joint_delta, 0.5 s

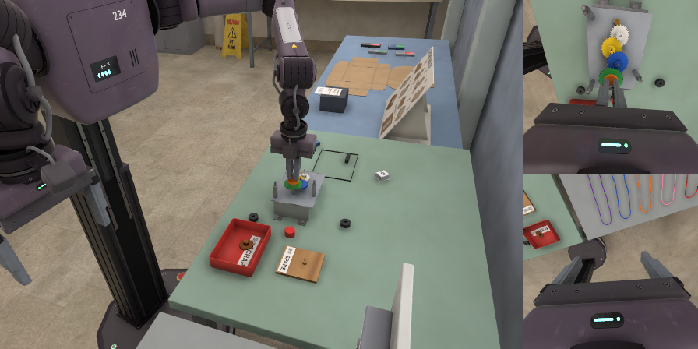R joints -16 127 19 114 -72 31 131, 417 -359 360, 0 0 -100, 0 -100 0, 110. L joints 91 48 -116 102 -66 -4 66, 448 227 118, 0 0 -100, 98 21 0, 6. Torso joints 865. Base. Camera 845 -512 711, -46 68 -58, 85 53 -5

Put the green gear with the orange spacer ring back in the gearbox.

L492498498495507496496494 B500500500
